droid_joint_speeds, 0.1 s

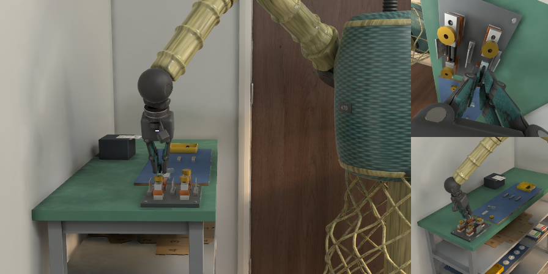R joints 128 -14 17 81 -22 -64 149, 787 -4 92, -15 -35 -93, 92 -40 0, 12. Torso joints 635. Camera 1219 1398 394, -37 -92 -16, -93 37 0

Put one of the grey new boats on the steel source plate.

[-0.02, -0.01, -0.01, 0.00, 0.00, 0.03, 0.00, 0.92, 0.000]
